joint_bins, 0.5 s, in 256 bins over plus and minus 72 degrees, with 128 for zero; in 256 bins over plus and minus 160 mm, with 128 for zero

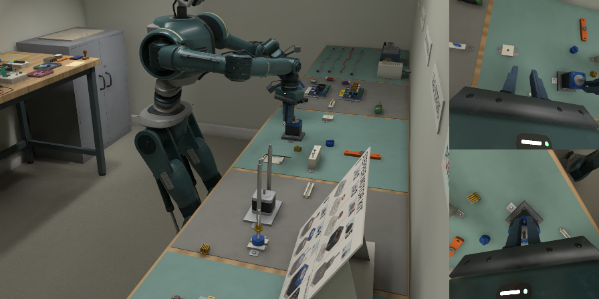R joints 90 16 -99 87 -90 80 -167, 469 -22 81, 0 0 -100, -85 53 0, 13. L joints 48 54 -51 132 -143 85 57, 473 198 148, 67 -6 -74, -10 -100 0, 26. Torso joints 420. Base. Camera 820 -1769 714, -30 87 -40, 94 33 0

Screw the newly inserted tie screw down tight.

128 128 128 128 128 128 128 0 128 128 128 128 128 128 128 61 128 128 128 128
